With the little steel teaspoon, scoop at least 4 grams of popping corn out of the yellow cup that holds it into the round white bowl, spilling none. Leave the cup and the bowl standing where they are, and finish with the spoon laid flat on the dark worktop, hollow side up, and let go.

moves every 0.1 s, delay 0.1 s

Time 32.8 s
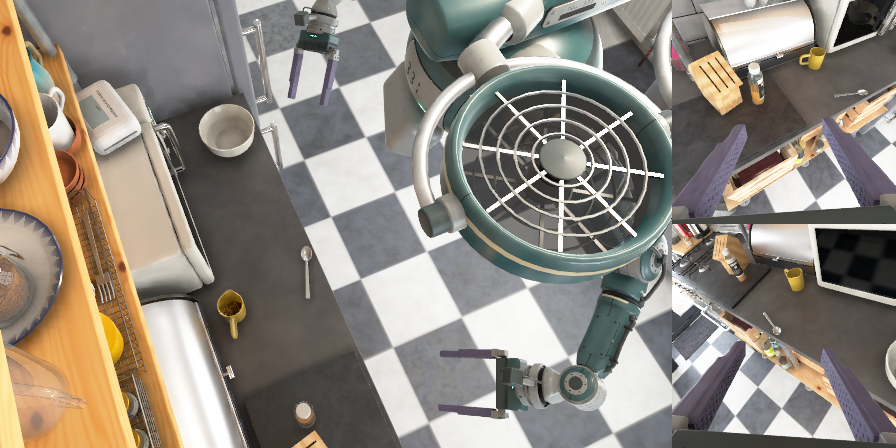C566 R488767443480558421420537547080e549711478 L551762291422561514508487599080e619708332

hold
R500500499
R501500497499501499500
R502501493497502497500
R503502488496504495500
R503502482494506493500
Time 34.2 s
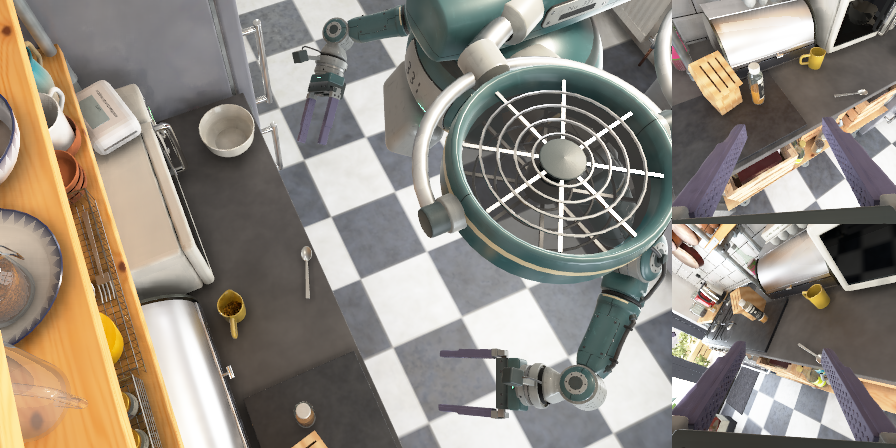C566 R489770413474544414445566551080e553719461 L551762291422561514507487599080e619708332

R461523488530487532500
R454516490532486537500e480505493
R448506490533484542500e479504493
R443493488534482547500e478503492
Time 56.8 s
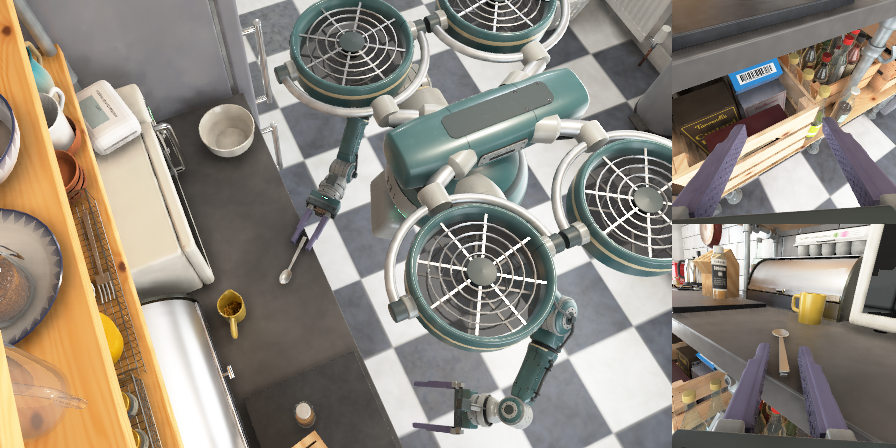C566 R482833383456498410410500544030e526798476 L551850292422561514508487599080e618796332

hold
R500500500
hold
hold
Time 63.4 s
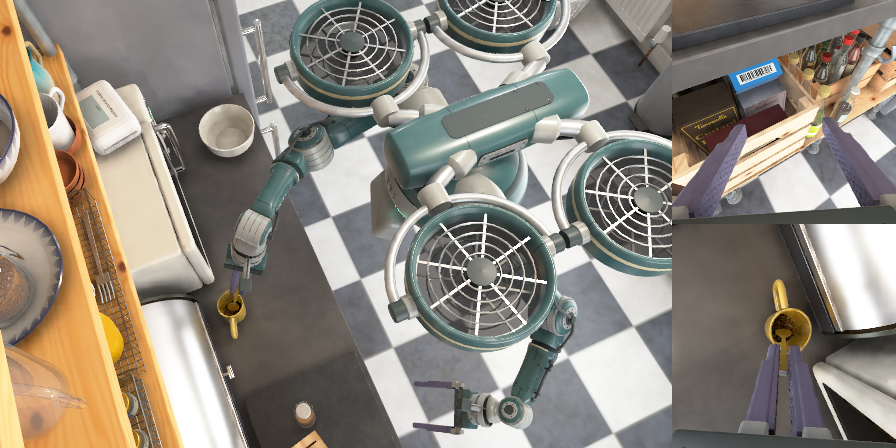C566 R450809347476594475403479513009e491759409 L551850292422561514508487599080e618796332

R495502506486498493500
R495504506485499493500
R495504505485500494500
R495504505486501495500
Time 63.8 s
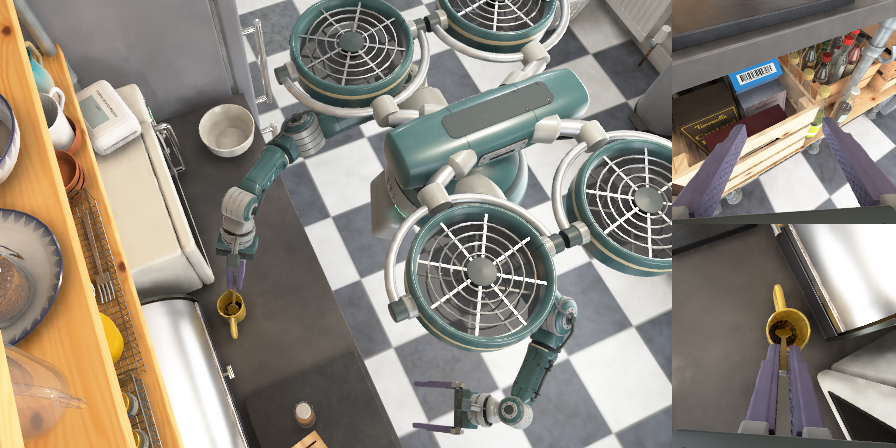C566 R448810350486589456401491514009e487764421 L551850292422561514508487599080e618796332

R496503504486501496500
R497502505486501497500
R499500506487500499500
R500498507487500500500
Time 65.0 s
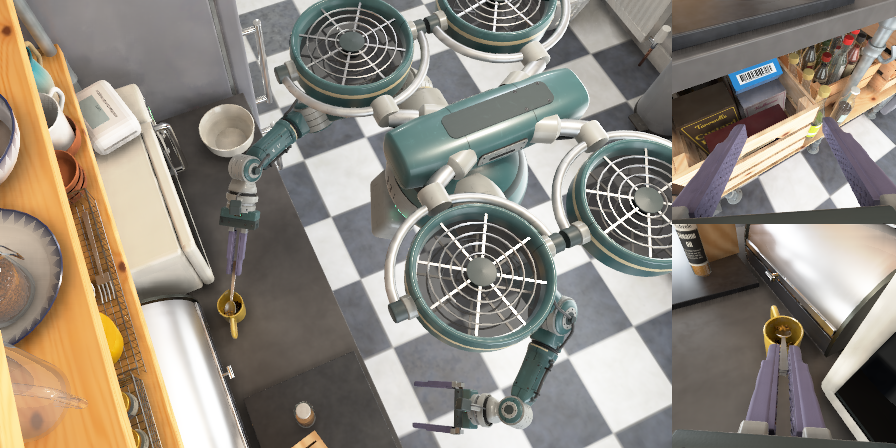C566 R447811358487549414401501516009e493786450 L551850292422561514508487599080e618796332

R501504505488500502500
R501504504489500502500
R501504503490500502500
R500502502492500502500
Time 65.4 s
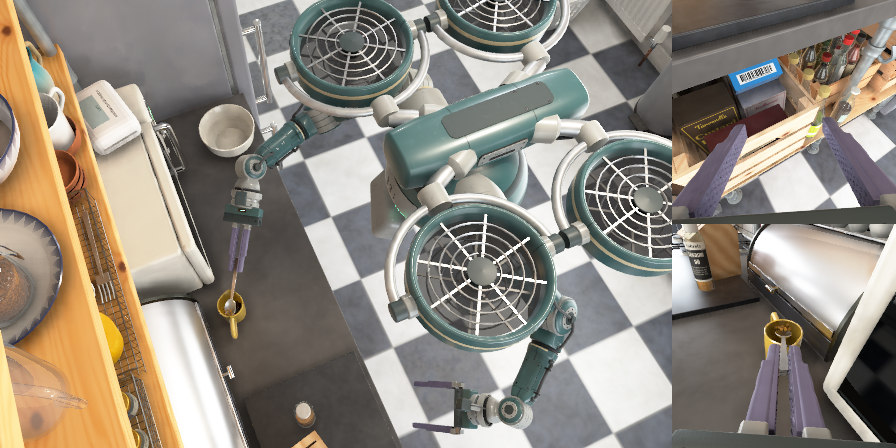C566 R447812360486535407401501516009e498791452 L551850292422561514508487599080e618796332

R500502501494500501500
hold
hold
hold
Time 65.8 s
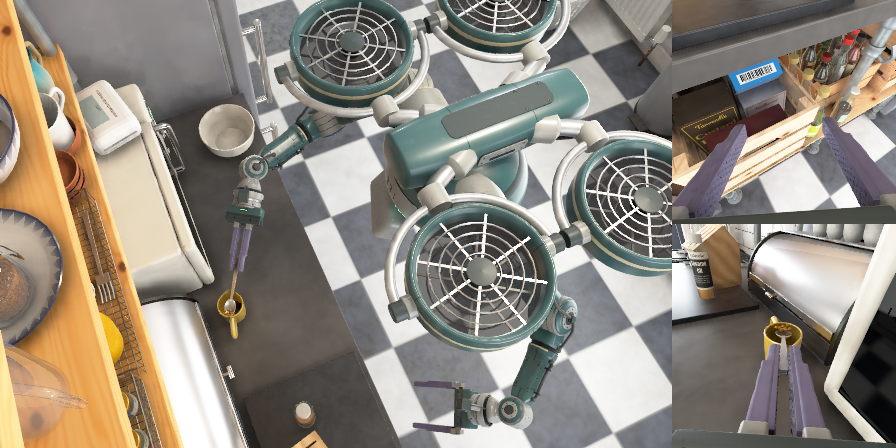C566 R447813360485529406401501516009e500793451 L551850292422561514508487599080e618796332

hold
hold
hold
hold
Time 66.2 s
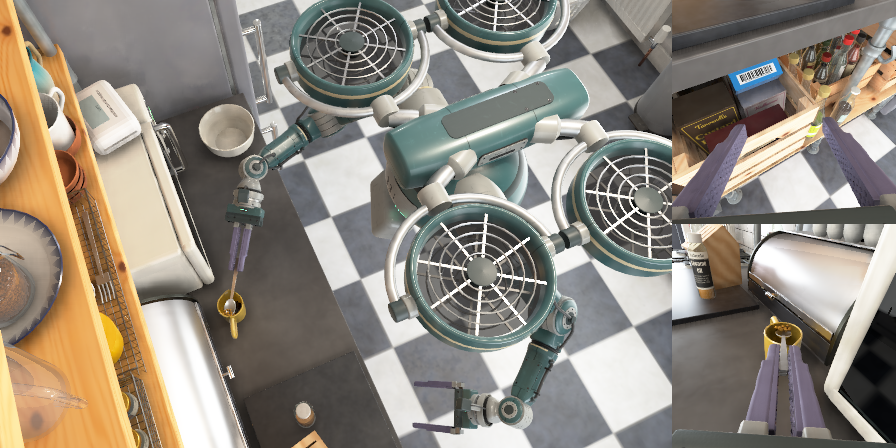C566 R447813360485530406401501516009e500793451 L551850292422561514508487599080e618796332

R501500501
R501500502499500501500
R501500503497500501500
R500500504496500501500
R500502505494500501500
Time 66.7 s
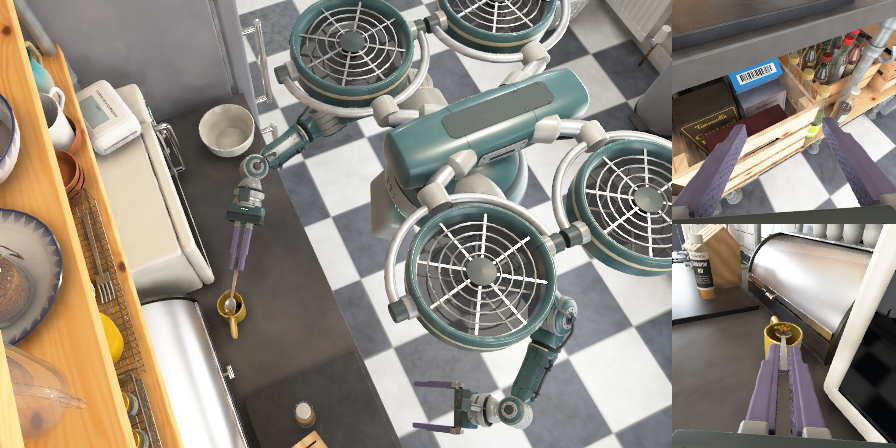C566 R448813361485528405401500516009e500794452 L551850292422561514508487599080e618796332

R501503506491500501500
R501505505488500502500
R501506505486500502500
R500507504484500502500
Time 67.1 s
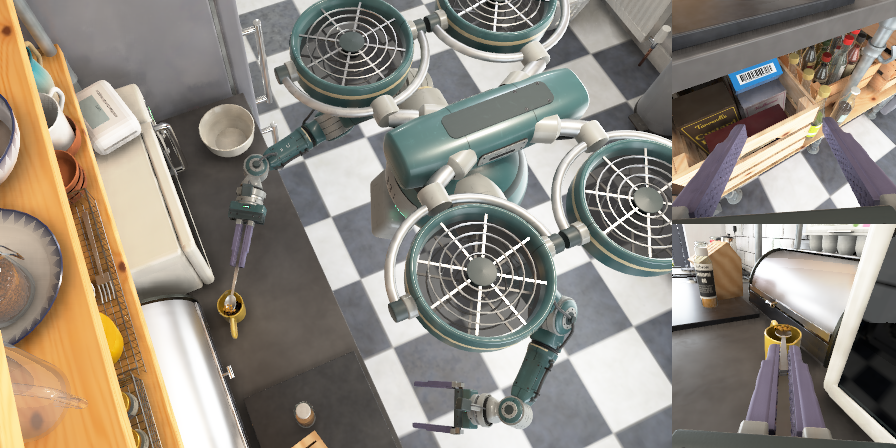C566 R448814363485516403401501516009e504797450 L551850292422561514508487599080e618796332

R500507503485500503500
R501504503488500503500
R501500504492500502500
R501496505495500501500
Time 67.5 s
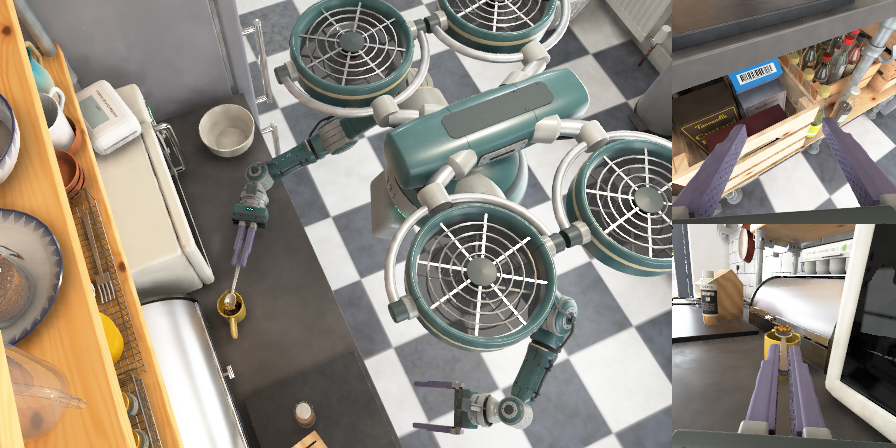C566 R448817365485494401401501515009e506800442 L551850292422561514508487599080e618796332

R501494504
R501495502
hold
hold
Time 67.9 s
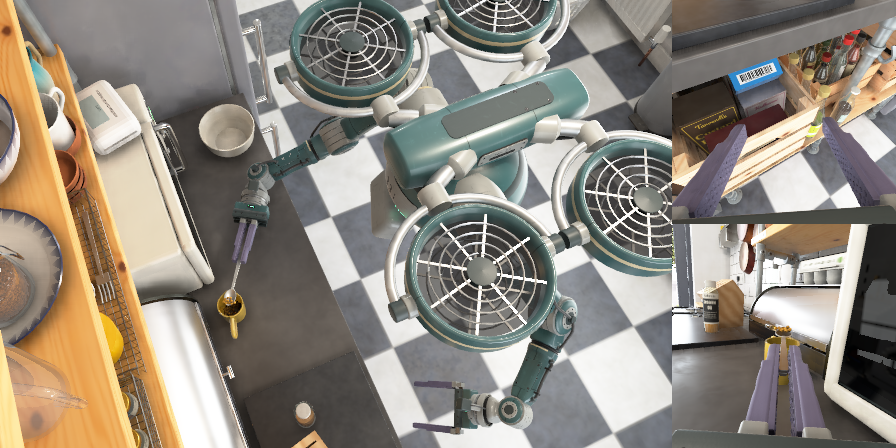C566 R448815366485491402401501515009e506800443 L551850292422561514508487599080e618796332

hold
R500499502497501500500
R500498505495502500500
R502494511495503500500
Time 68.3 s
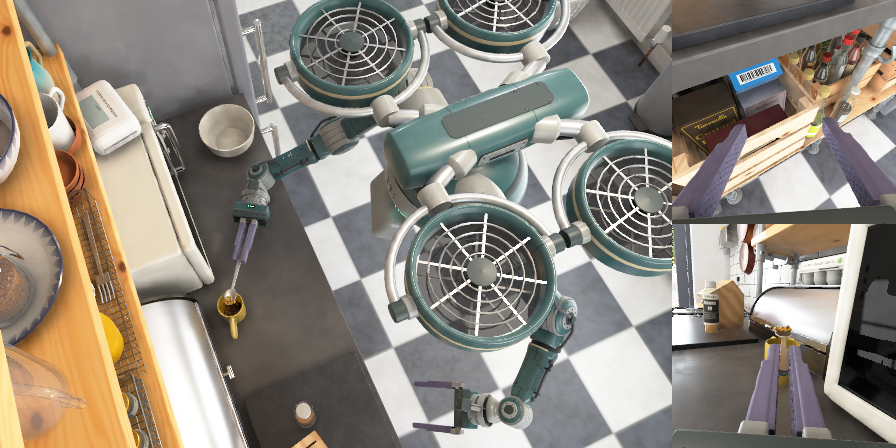C566 R448815366484490402401501516009e507800443 L551850292422561514508487599080e618796332

R503489518495504501500
R505486529497506501500
R507486539499508500500
R510489547501510500500
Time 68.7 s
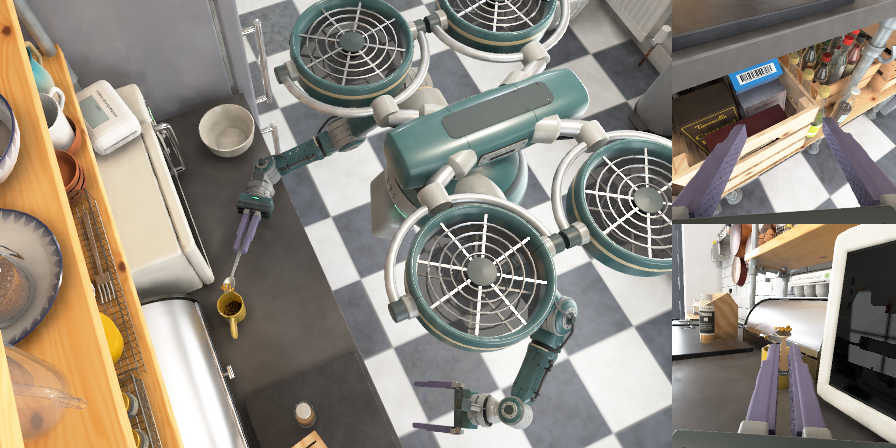C566 R449811373478484404402501522009e512803448 L551850291422561514508487599080e618796332

R511493552502510500500
R510496553501510500500
R508498554500510500500
R506500553500510500500
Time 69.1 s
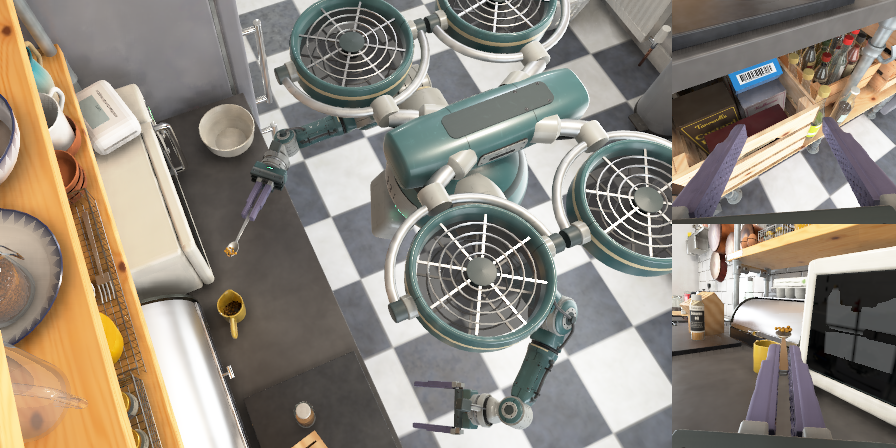C566 R453808394465487407406501535009e526805465 L551850292422561514508487599080e618796332

R506501554500510500500
R505501553499510500500
R503501553499510501500
R501502553499510501500
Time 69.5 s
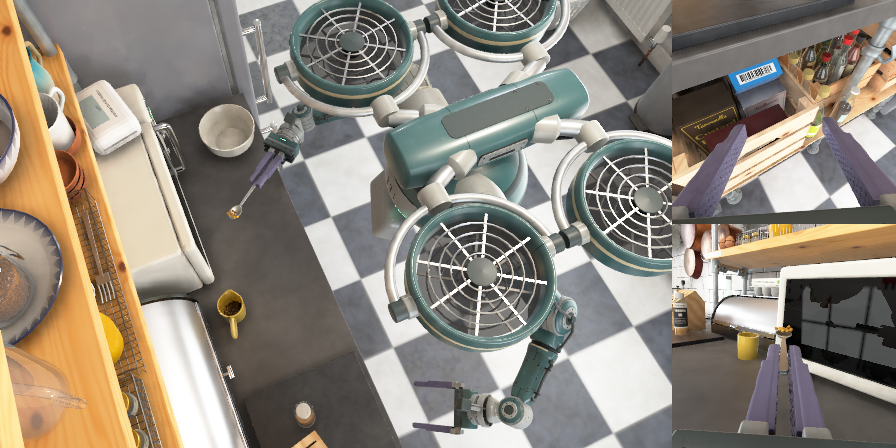C566 R456808416452487413412501548009e538802474 L551850292422561514508487599080e618796332

R500502553500510500500
R500502553500510500500
R499502553500509500500
R497502552499509500500
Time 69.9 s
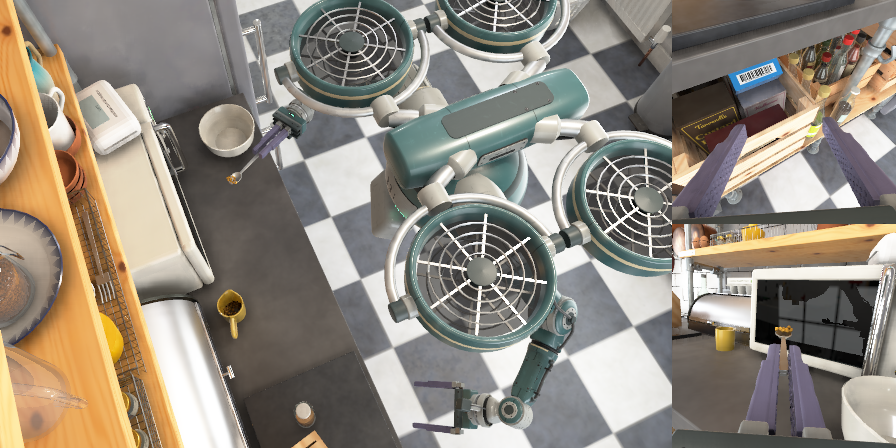C566 R456808437441488420420501559009e544799478 L551850292422561514508487599080e618796332

R496502552499509500500
R495503552500509501500
R494503552501509501500
R493503550502509499500
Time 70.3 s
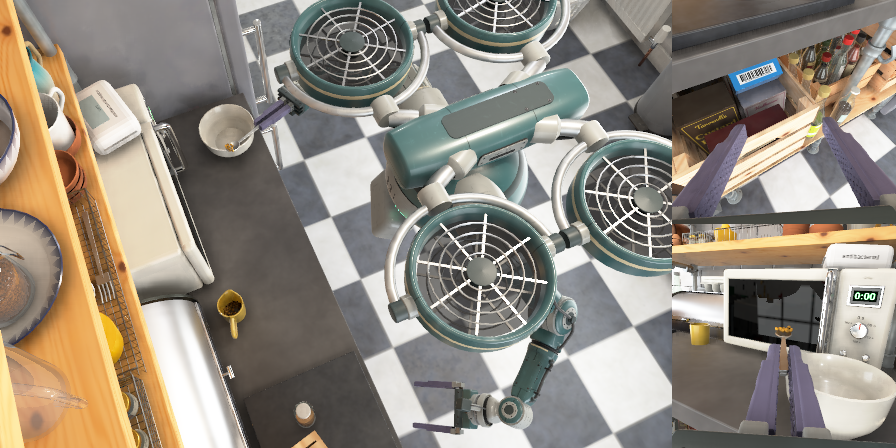C566 R455809458432487428427501568009e543797481 L551850292422561514508487599080e618796332

R493503545503508496500
R495502529506505492500
R496502512510503488500
R497501501512501486500
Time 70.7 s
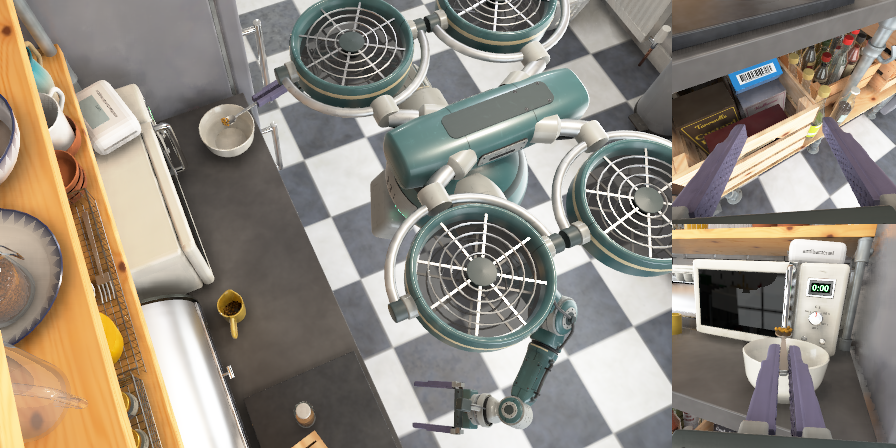C566 R452810475425494434434501575009e539792485 L551850292422561514508487599080e618796332

R497501498513500486500
R496500498515498489500
R496500498517497494500
R496500498518495499500
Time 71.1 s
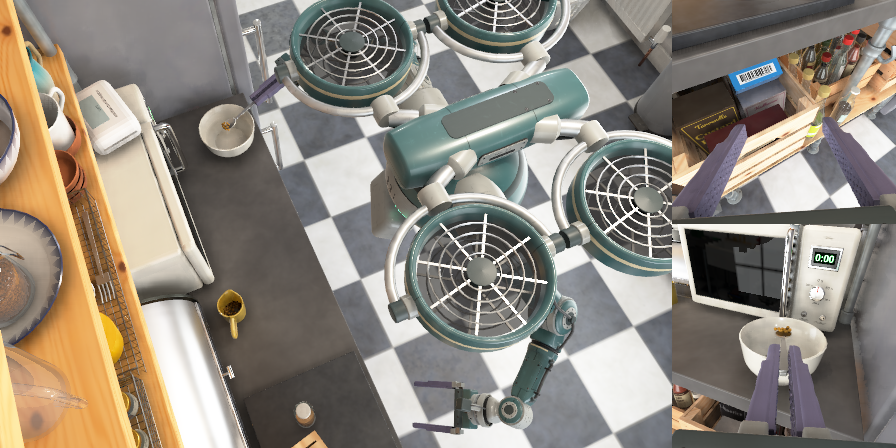C566 R451810475426521436434498575009e544783492 L551850292422561514508487599080e618796332

R496500497518494502500
R496500497518493503500
R497500496518493504500
R498500496517493503500
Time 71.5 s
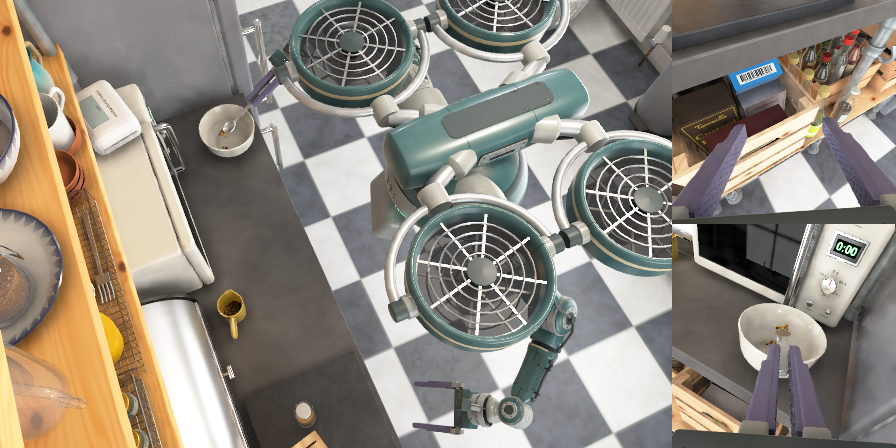C566 R449810474432538438428477565009e542776496 L551850292422561514508487599080e618796332

R498500496515493503500e496496502
R498501497513495502500e497500500
R498500497510496502500
R499500498507498501500
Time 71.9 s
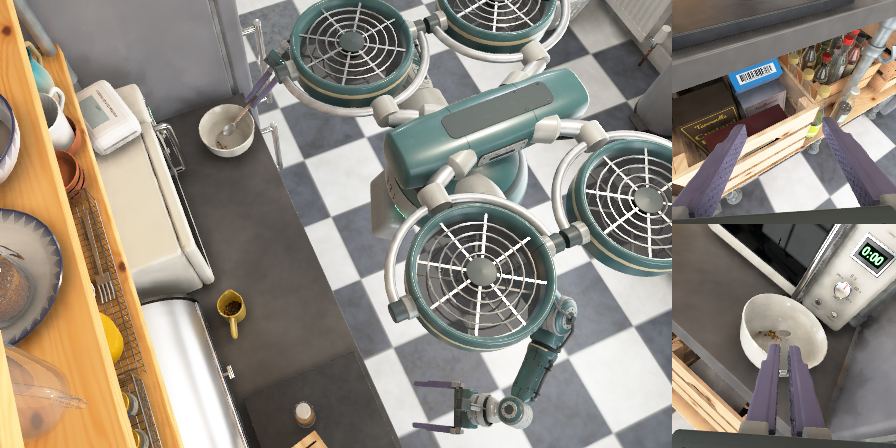C566 R448811472435547440424463554009e541775496 L551850292422561514508487599080e618796332

R499500499504498501500e499503499
hold
hold
hold
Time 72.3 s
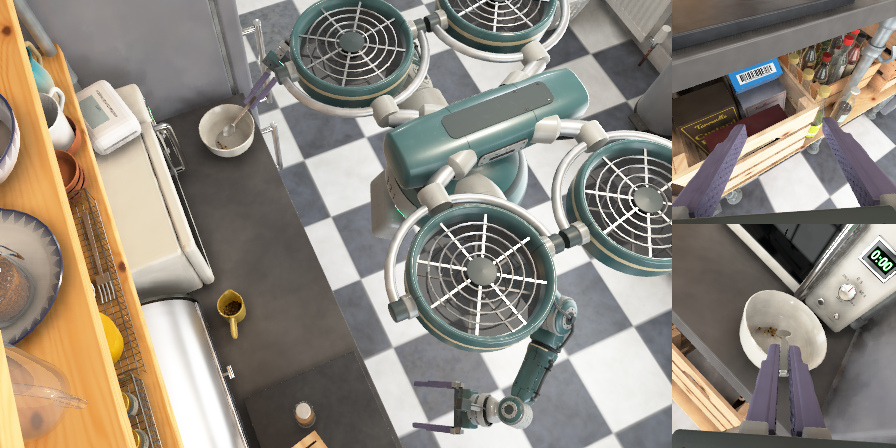C566 R448810472436550442423458549009e541776496 L551850292422561514508487599080e618796332

R500499500499501499500
R500497499496501499500
R500493498492502498500
R501489498488503496500
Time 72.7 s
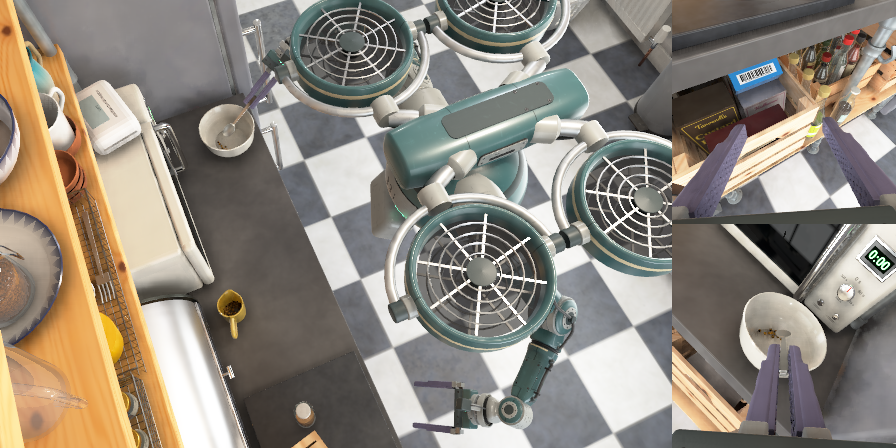C566 R448810471436549441423461551009e541776496 L551850292422561514508487599080e618796332

R501487498485504495500
R501485497483504495500
R501485495482504495500
R501485493481504494500
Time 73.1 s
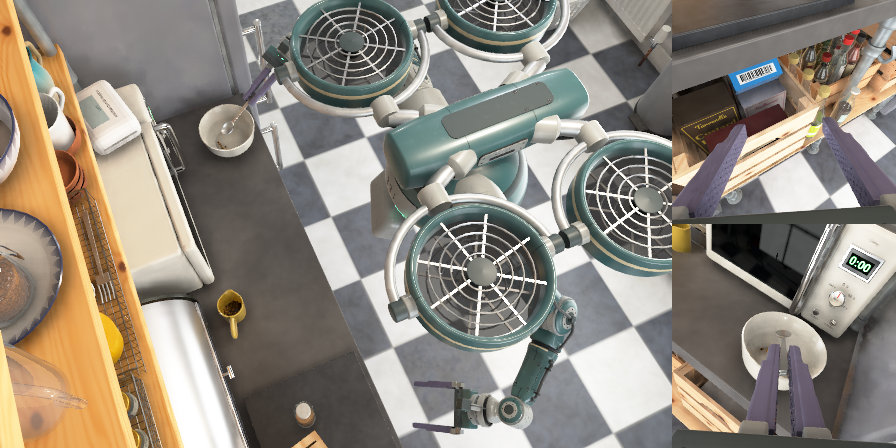C566 R448804470435540435424478562009e541776496 L551850292422561514508487599080e618796332

R501488484481502495500
R502491473483499497500
R502497461487495500500
R501502454491492502500
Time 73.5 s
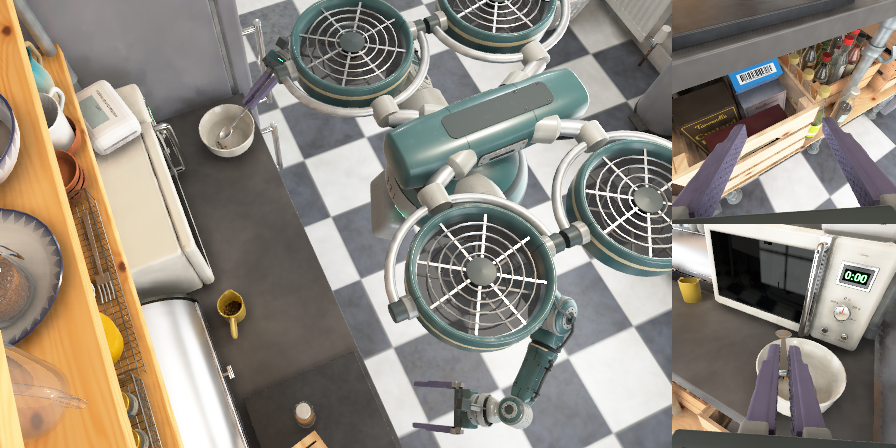C566 R449800462437527427424499565009e541779495 L551850292422561514508487599080e618796332

R500505450493491503500
R500505449494490503500
R501505448495490503500
R500504449496490503500
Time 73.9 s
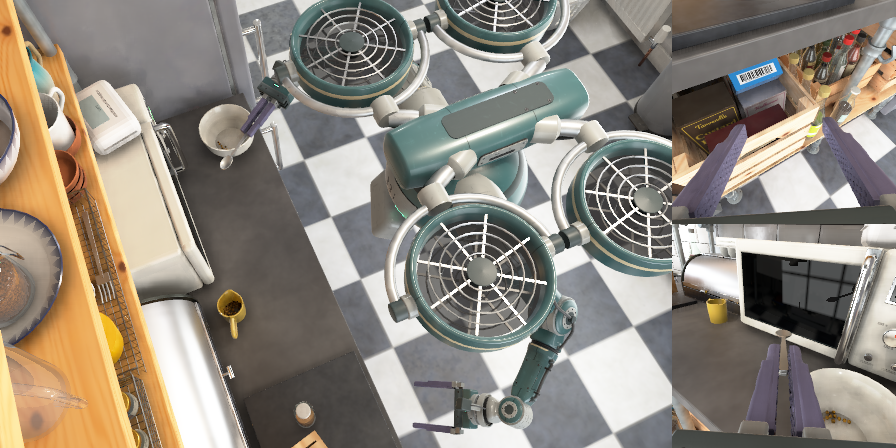C566 R449802439447516417416502554009e536786490 L551850292422561514507487599080e618796332

R500503448498490503500
R499501447500491502500
R499499446503491500500
R499497446504491499500
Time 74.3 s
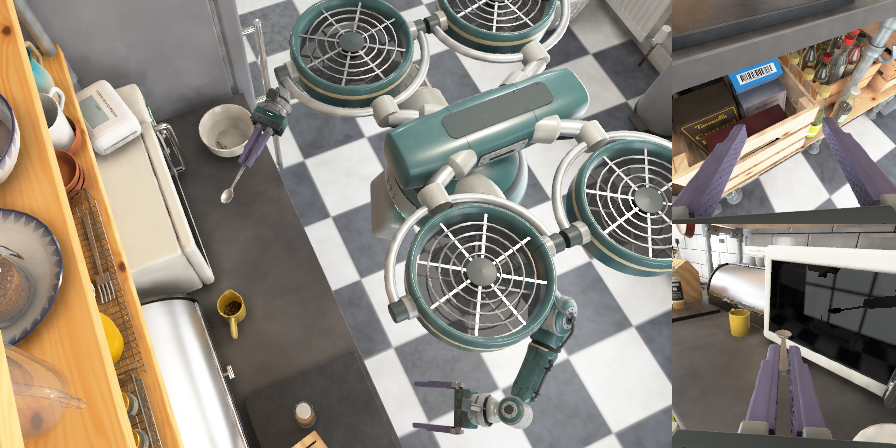C566 R449802420457513411410501544009e530789487 L551850292422561514507487599080e618796332

R498495445506491499500
R498493444508491498500
R499491446511492497500
R498490449512493497500
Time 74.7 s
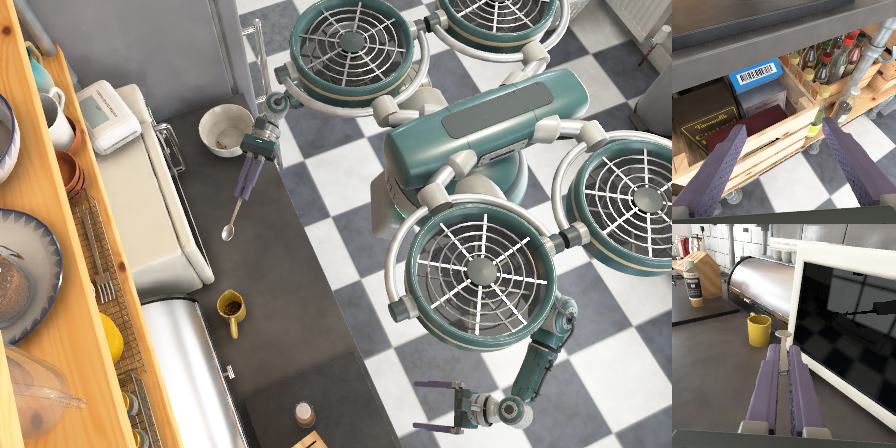C566 R449800398469522407405500531009e516786483 L551850292422561514507487599080e618796332

R498490450513493497500
R498490450515494496500
R499490453518495497500
R498490458519497498500
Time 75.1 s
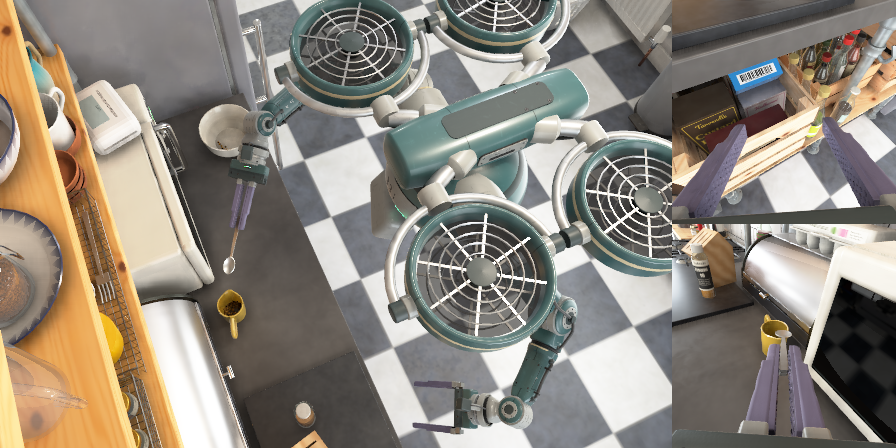C566 R449796377480541411402500522009e500780473 L551850292422561514507487599080e618796332

R499492466520499498500
R500493473520501499500
R500495478520501500500
R500496480520501500500
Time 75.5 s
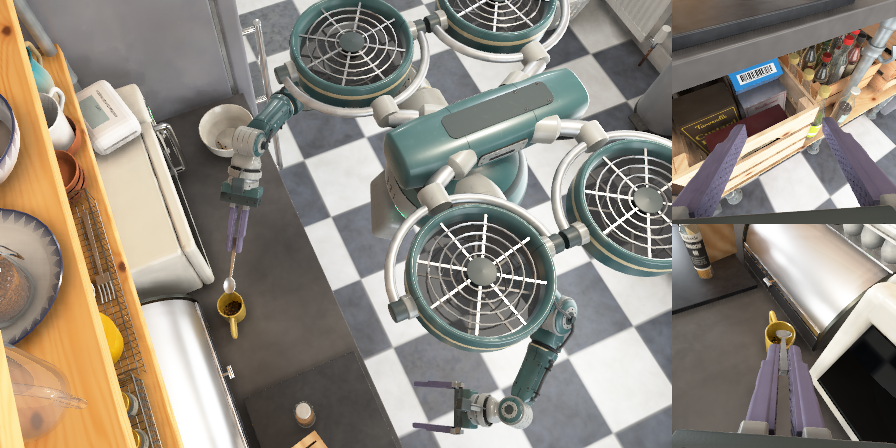C566 R449793362482567428402495520009e486770452 L551850292422561514507487599080e618796332

R501497480520501500500
R501498480520502500500
R501499481518502500500
R501500483515501500500
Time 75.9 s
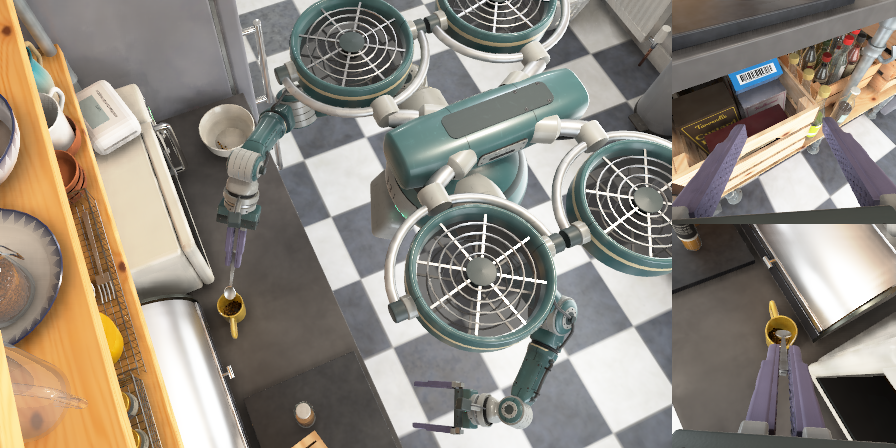C566 R449792354481584449402490520009e483760432 L551850292422561514508487599080e618796332

R501500487511501500500
R501500491508501501500
R500500496504500501500
hold
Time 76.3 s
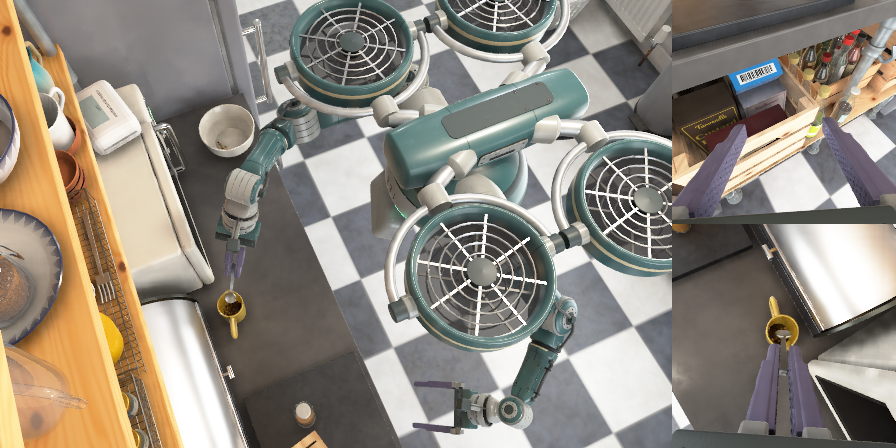C566 R450792350480590461403487519009e485755422 L551850292422561514508487599080e618796332

hold
hold
R500505499
R501512499500499500500
R501519499499498500500
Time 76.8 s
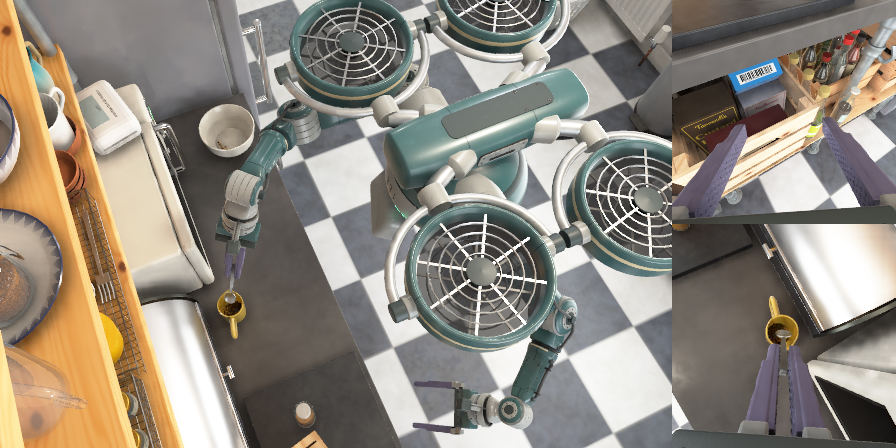C566 R449794350480590460403487519009e485756422 L551850292422561514508487599080e618796332

R501523498499497500500
R500523497502498498500
R500519495506498497500
R499514493508498497500
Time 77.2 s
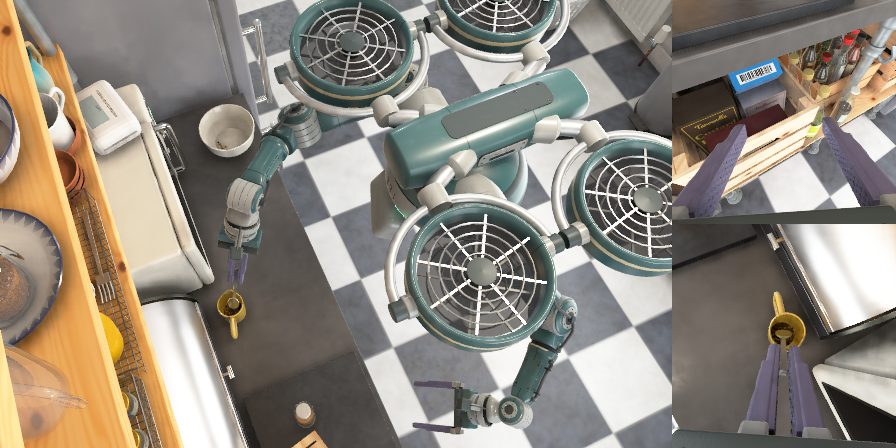C566 R450802350483590460402488516009e485759422 L551850292422561514508487599080e618796332

R499512493508498497500
R500511494506499498500
R500509496503500499500
R498506500499501499500
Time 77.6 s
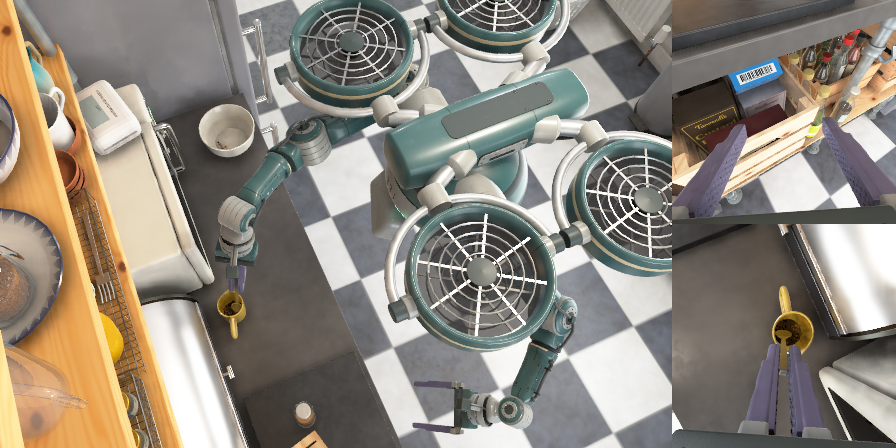C566 R450807347488594469401491512009e491756410 L551850292422561514508487599080e618796332

R497504502495502498500
R496503504491503497500
R497504506489504495500
R496503506488506493500
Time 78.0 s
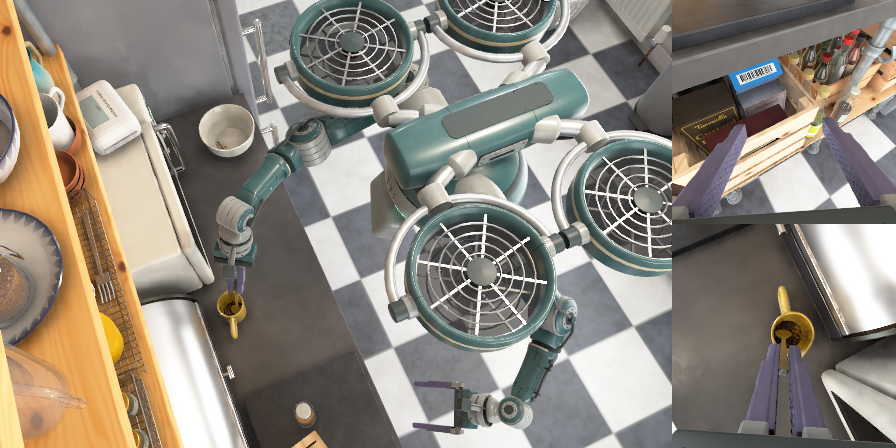C566 R449809348490592463401495515009e488760416 L551850292422561514508487599080e618796332

R496503505489509493500
R497502503491512492500
R497503503493514492500
R497502502495516492500
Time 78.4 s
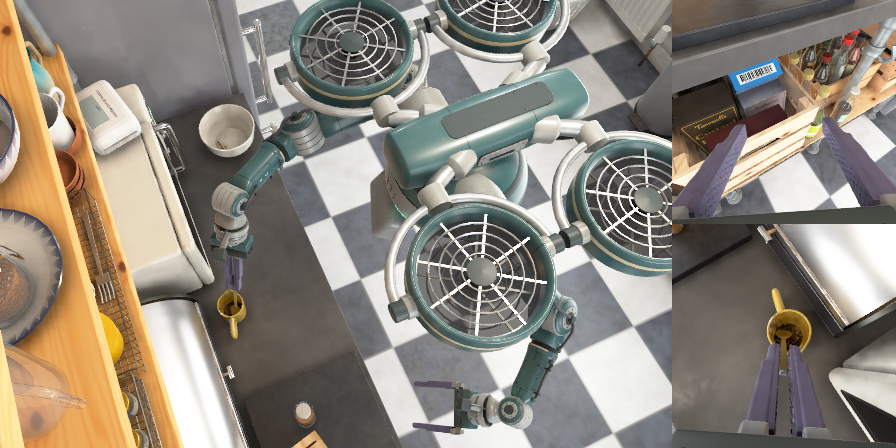C566 R447810350493587452404507526009e486764422 L551850292422561514508487599080e618796332

R498501502497516492500
R499497500500511495500
R500493499504505500500
R501490497509498505500
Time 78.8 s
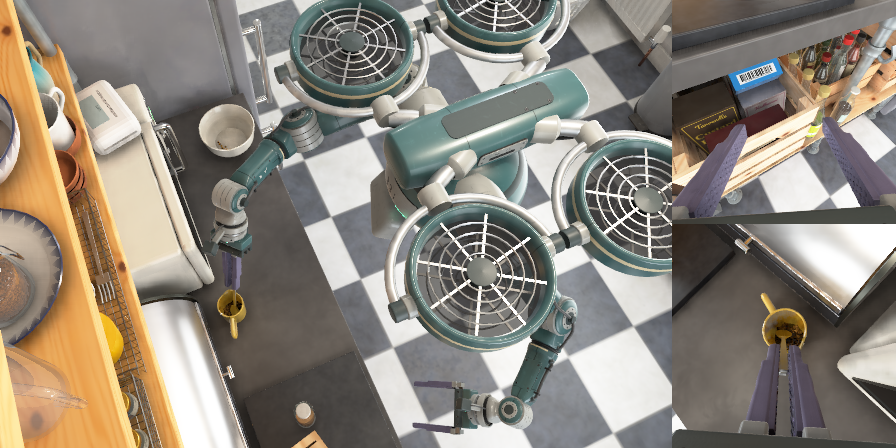C566 R447810350492586449412518544009e486765424 L551850292422561514508487599080e618796332

R502490495512494508500
R503492494513492509500
R504495495513491509500
R505497495514490509500
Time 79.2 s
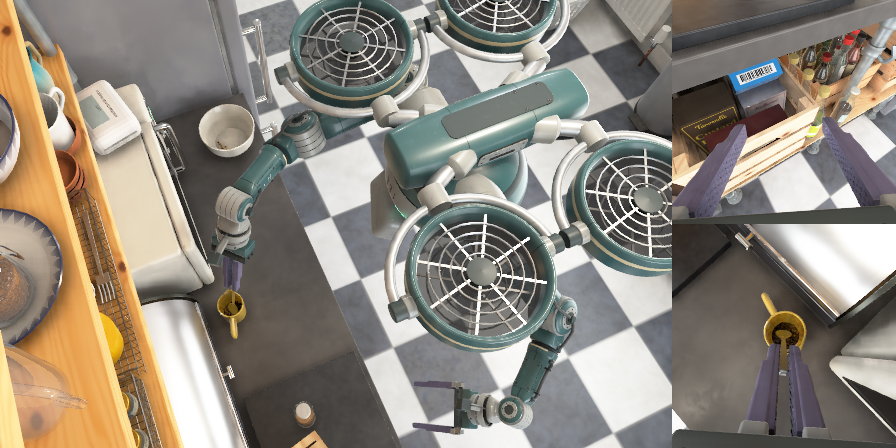C566 R447807348485592464408501539009e488758414 L551850292422561514508487599080e618796332

R505498495514491510500
R505499496512492509500
R504500497510493508500
R503503498508494505500
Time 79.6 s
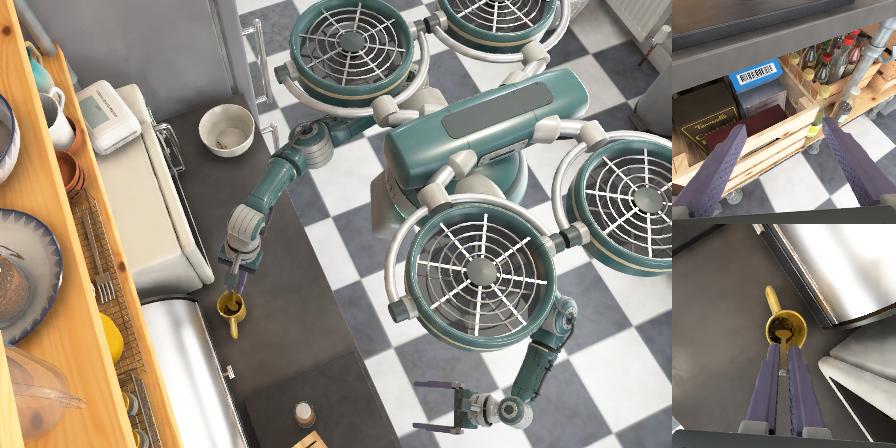C566 R449806347477595477405484528009e492755408 L551850292422561514508487599080e618796332

R503505498506496504500
R502506499503497502500
R501507500500498501500
R499505502496498499500
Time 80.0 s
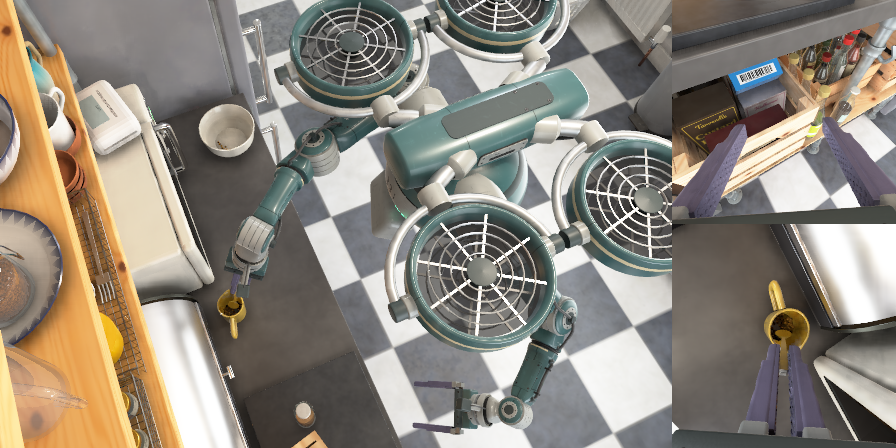C566 R450808346473595483405476520009e495754404 L551850292422561514508487599080e618796332

R498503504493498498500
R497501505489498497500
R497501506487498496500
R496503507485498495500
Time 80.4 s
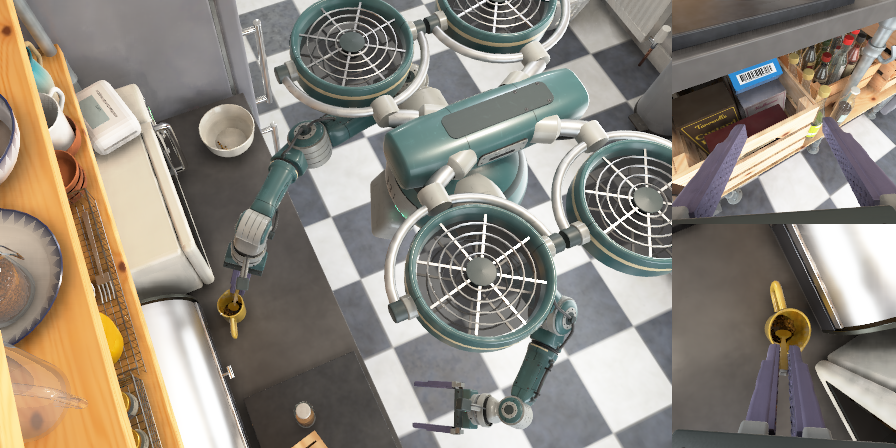C566 R450809347475594475404480519009e490758412 L551850292422561514508487599080e618796332

R495503506485498494500
R495504505485499494500
R495504505485499495500
R495505505485500496500
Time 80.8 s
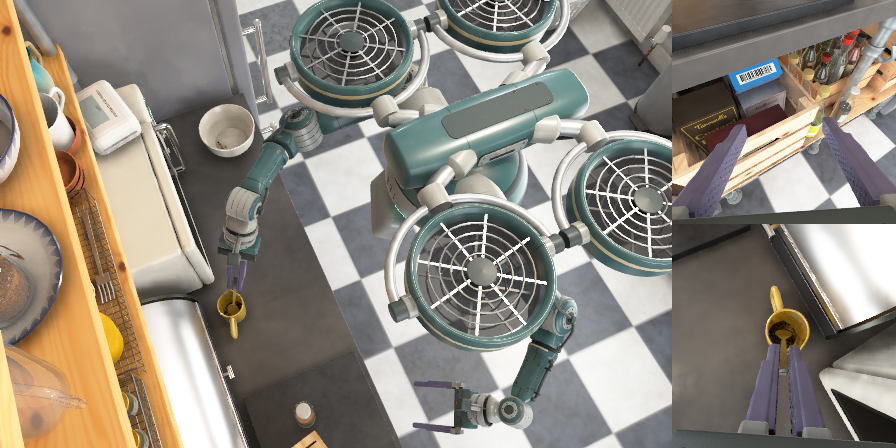C566 R448810349483588455402491520009e485764424 L551850292422561514508487599080e618796332

R496503505486501497500
R498500505487501499500
R500497507487500501500
R501497508487499502500
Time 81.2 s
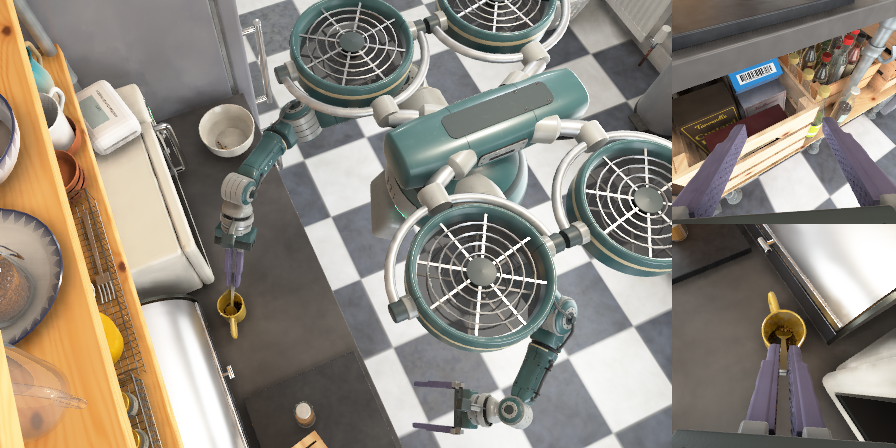C566 R446811352486577437402500521009e485772437 L551850292422561514508487599080e618796332

R502498508487500502500e508519525
R502499508487500502500
R502500508487500503500
R501501507487500503500
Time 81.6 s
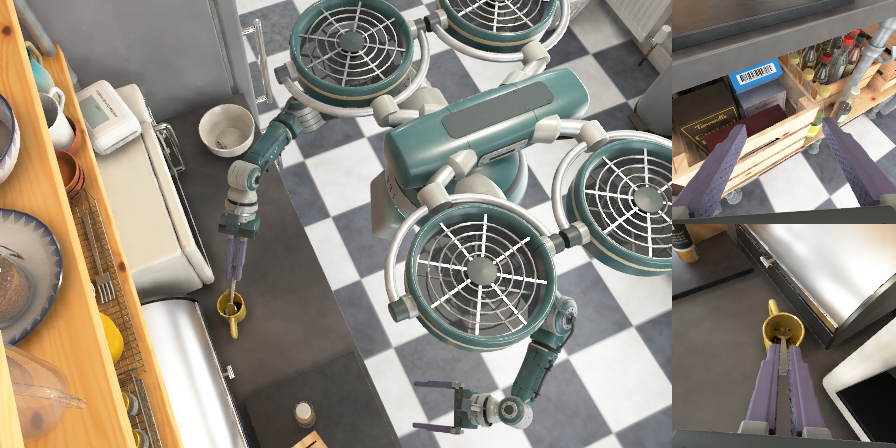C566 R447810355484563424402501521009e489779447 L551850292422561514508487599080e618796332

R501502506487500502500
R501503506488500502500
R501503506488500503500
R501503505488500503500
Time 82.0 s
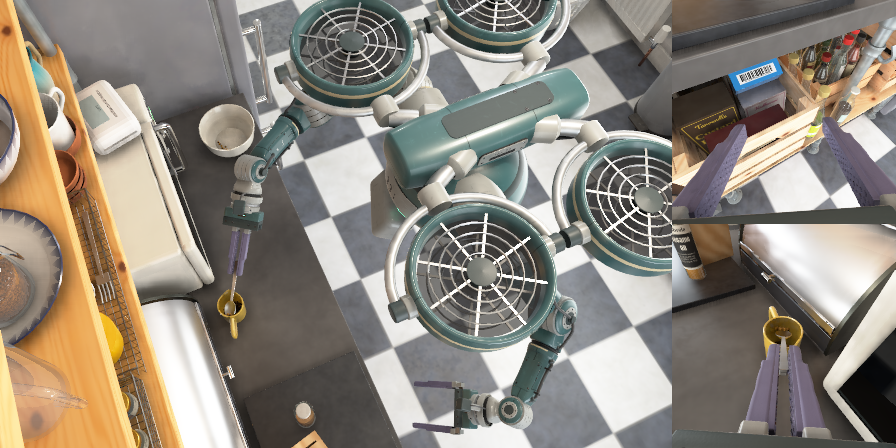C566 R447811358483550415402501521009e492783452 L551850292422561514508487599080e618796332

R501503504489500502500
R501503503490500502500
R501503502491500502500
R501503502492500502500
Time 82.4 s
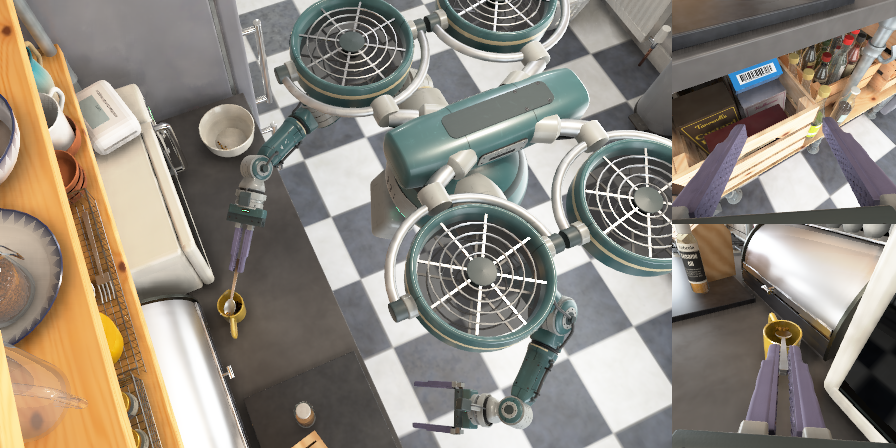C566 R448812360481534408402501520009e498790455 L551850292422561514508487599080e618796332

R501502501494500502500
R500501500497500501500
hold
hold
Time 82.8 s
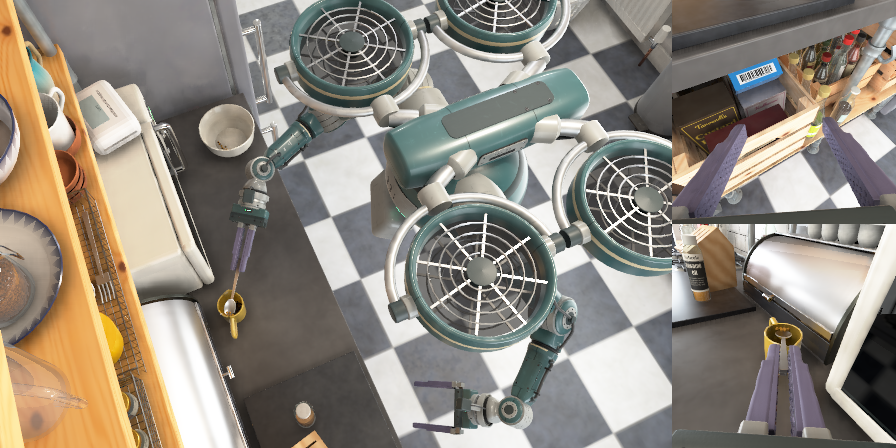C566 R448813360481528406402501520009e500793454 L551850292422561514508487599080e618796332

hold
hold
hold
hold
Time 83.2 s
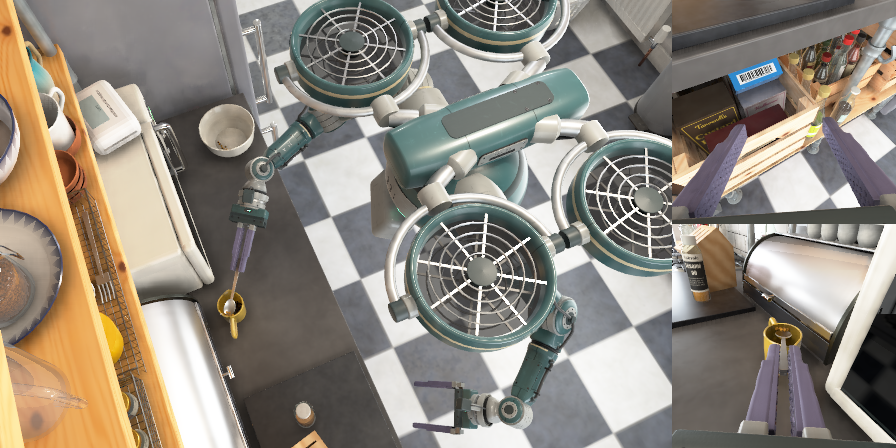C566 R448813360481528406402501520009e500793454 L551850292422561514508487599080e618796332

hold
hold
R501500502
R501500503499500500500
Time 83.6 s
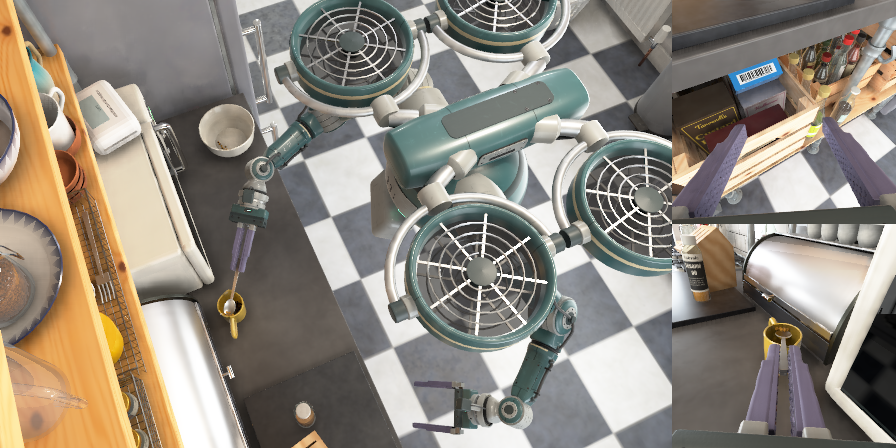C566 R448813360481528406402501520009e500792455 L551850292422561514508487599080e618796332

R501500504498500500500
R501501503496500501500
R501502504493500502500
R501503505491500502500
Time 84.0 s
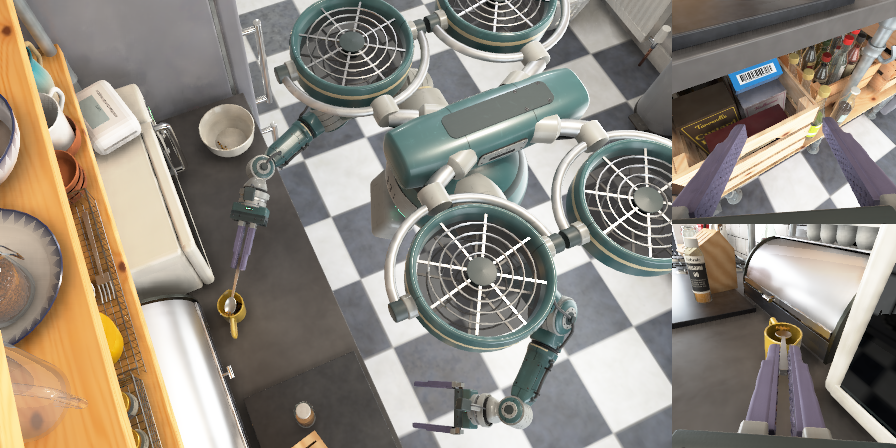C566 R448813361481525405402501520009e501794455 L551850292422561514508487599080e618796332

R501505505488500502500
R501506505486500503500
R501507504485500503500
R500506504485500504500
